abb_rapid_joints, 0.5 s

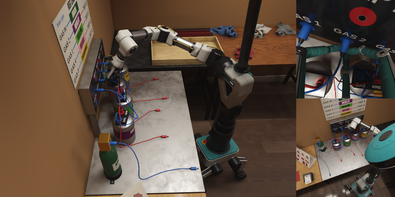R joints 118 48 -89 78 -107 83 -34, 771 -315 291, 56 -17 -81, -43 -89 -11, 10, tips 0 -18 197, 4 7 196, -7 5 196. Torso joints 241. Base. Camera 848 792 1181, -22 -68 -70, -94 33 -2
MoveAbsJ [117.6,47.9,-89.1,77.6,-106.5,83.0,-33.5], vmax, fine, tool0;
g_MoveTo 9.7;
Set_thumb [0.0,-17.7,197.5];
Set_index [3.7,6.6,196.3];
Set_middle [-6.6,5.3,195.6];
Set_torso [241.0];
Set_base [0.0,0.0,0.0];

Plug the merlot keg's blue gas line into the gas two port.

MoveAbsJ [119.3,48.7,-88.6,81.3,-106.3,85.6,-31.0], vmax, fine, tool0;
g_MoveTo 16.9;
Set_thumb [0.0,-22.2,197.8];
Set_index [7.5,8.6,196.8];
Set_middle [-9.6,7.2,196.4];
Set_base [0.1,-0.3,0.0];
